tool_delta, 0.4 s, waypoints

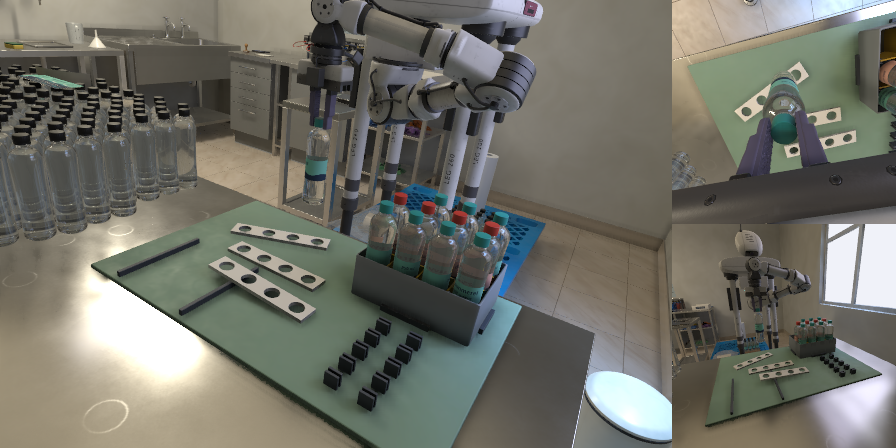R -10 216 956, 0 100 0, 83 0 -56, 25. Base. Camera 513, 5 43 90, 99 -11 0

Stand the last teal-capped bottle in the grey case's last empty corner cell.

R522664484500500500475 B500500500
